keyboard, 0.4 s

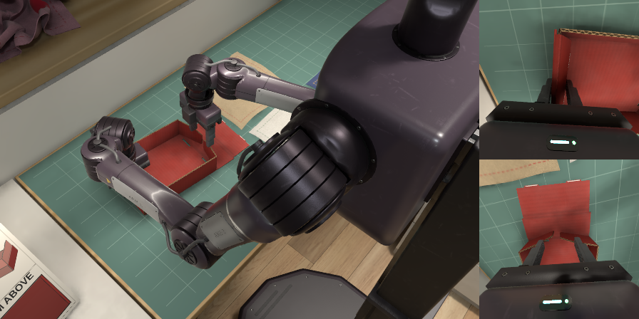R -75 912 789, -1 100 -1, 65 0 -76, 61. L -246 951 639, -1 100 0, 76 1 65, 27. Base. Camera 979, 2 79 61, 100 -3 0

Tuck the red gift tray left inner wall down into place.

L> r17 x2
